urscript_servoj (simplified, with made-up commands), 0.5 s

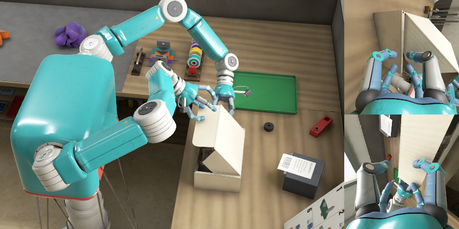R joints 118 11 -85 92 65 -84 -29, 453 124 228, 74 6 -67, -52 68 -52, 64, tips 0 -38 123, 39 0 123, 0 39 123, -38 0 123. L joints 105 57 -139 84 -154 -55 99, 505 207 99, -2 -84 -54, 70 -40 60, 32, tips 0 23 123, 23 0 123, 0 -22 123, -22 0 123. Torso joints 419. Base. Camera 487 -1187 1454, -8 72 -69, 99 11 -1
right: servoj([2.0665, 0.1874, -1.4793, 1.5973, 1.1369, -1.4638, -0.5013])
right: rq_move(126)
right: set_thumb([0.000, -0.038, 0.123])
right: set_index([0.039, 0.000, 0.123])
right: set_middle([0.000, 0.039, 0.123])
right: set_ring([-0.038, 0.000, 0.123])
left: servoj([1.8320, 0.9898, -2.4261, 1.4582, -2.6879, -0.9651, 1.7201])
left: rq_move(191)
left: set_thumb([0.000, 0.023, 0.123])
left: set_index([0.023, 0.000, 0.123])
left: set_middle([0.000, -0.022, 0.123])
left: set_ring([-0.022, 0.000, 0.123])
set_torso([0.419])
set_base([0.000, 0.000, 0.0000])

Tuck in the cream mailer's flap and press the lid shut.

right: servoj([2.0472, 0.1754, -1.4971, 1.5866, 1.1156, -1.4498, -0.4949])
right: rq_move(125)
right: set_index([0.040, 0.000, 0.123])
right: set_ring([-0.039, 0.000, 0.123])
left: servoj([1.7840, 0.9467, -2.4038, 1.4228, -2.6676, -0.9483, 1.7033])
left: rq_move(190)
left: set_ring([-0.023, 0.000, 0.123])
set_base([0.000, 0.000, -0.0004])
